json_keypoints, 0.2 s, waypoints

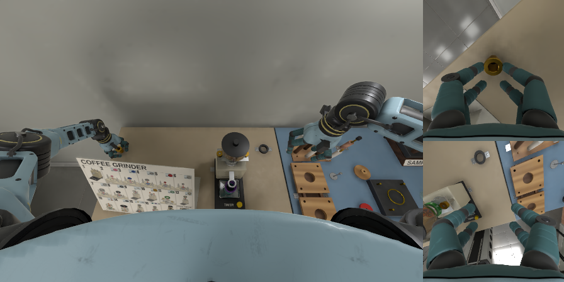R 331 -297 1058, 0 0 -100, -34 -94 0, 59, tips 19 -38 131, 19 37 131, -19 38 131, -19 -38 131. L 458 476 776, 1 0 -100, 79 -61 0, 27, tips 18 21 131, 19 -22 132, -19 -20 131, -19 20 131. Base. Head 0 62. Camera 118 0 1522, 47 0 -88, 0 -100 0
{"right": {"points": [331.1, -297.3, 1178.2, 344.9, -260.5, 1058.2, 318.0, -334.4, 1058.2], "thumb": [18.5, -37.7, 131.0], "index": [18.6, 37.1, 131.1], "middle": [-18.6, 37.8, 130.9], "ring": [-18.6, -37.7, 130.8]}, "left": {"points": [456.9, 475.1, 895.9, 476.0, 461.3, 776.0, 439.2, 490.0, 775.9], "thumb": [18.5, 20.9, 131.4], "index": [18.6, -22.0, 131.8], "middle": [-18.6, -20.3, 131.4], "ring": [-18.6, 19.8, 131.4]}, "base": [0.0, 0.0, 0.000], "head": [-0.001, 1.080]}

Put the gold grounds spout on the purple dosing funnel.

{"right": {"points": [331.2, -297.2, 1178.2, 345.0, -260.2, 1058.2, 318.0, -334.4, 1058.2], "thumb": [18.5, -37.4, 131.2], "index": [18.6, 37.4, 131.1], "middle": [-18.6, 37.9, 130.9], "ring": [-18.6, -37.5, 130.8]}, "left": {"points": [456.8, 475.2, 895.9, 469.6, 466.3, 775.9, 445.4, 485.2, 775.9], "thumb": [18.5, 14.9, 128.4], "index": [18.6, -9.0, 126.8], "middle": [-18.6, -9.3, 127.4], "ring": [-18.6, 8.8, 127.4]}, "base": [0.1, 0.1, 0.000], "head": [-0.003, 1.080]}
